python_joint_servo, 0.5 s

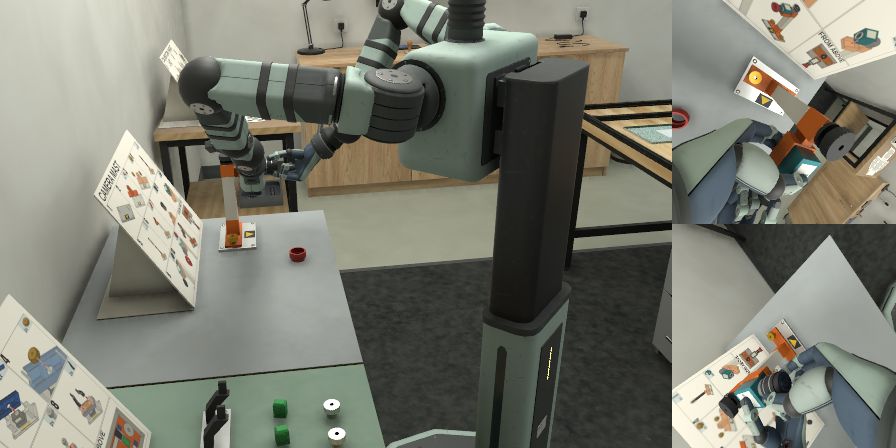R joints 111 9 29 112 -12 40 120, 532 22 183, 72 69 5, 10 -4 -99, 13, tips 12 21 105, 13 56 105, 5 37 57, -8 34 51. L joints 103 36 41 106 -4 13 98, 567 59 181, 64 -76 0, -3 -2 100, 33, tips 12 -14 104, 20 -59 106, 4 -60 106, -8 -37 47. Torso joints 822. Base. Camera -513 1085 710, 57 -71 -42, -79 -62 -3
right.servo_j([1.943, 0.161, 0.499, 1.962, -0.201, 0.693, 2.101])
right.gripper.move(0.013)
right.move_thumb(0.012, 0.021, 0.105)
right.move_index(0.013, 0.056, 0.105)
right.move_middle(0.005, 0.037, 0.057)
right.move_ring(-0.008, 0.034, 0.051)
left.servo_j([1.803, 0.632, 0.723, 1.850, -0.067, 0.233, 1.706])
left.gripper.move(0.033)
left.move_thumb(0.012, -0.014, 0.104)
left.move_index(0.020, -0.059, 0.106)
left.move_middle(0.004, -0.060, 0.106)
left.move_ring(-0.008, -0.037, 0.047)
torso.move(0.822)
base.move(0.000, 0.000, 0.000)

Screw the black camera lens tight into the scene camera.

right.servo_j([1.835, 0.381, 0.539, 1.832, -0.438, 0.167, 2.300])
right.gripper.move(0.000)
right.move_thumb(0.015, 0.037, 0.100)
right.move_index(0.014, 0.043, 0.101)
right.move_middle(0.005, 0.037, 0.053)
right.move_ring(-0.008, 0.034, 0.048)
left.servo_j([1.805, 0.633, 0.724, 1.852, -0.068, 0.235, 1.706])
left.gripper.move(0.018)
left.move_thumb(0.016, -0.049, 0.092)
left.move_index(0.018, -0.040, 0.099)
left.move_middle(0.004, -0.042, 0.099)
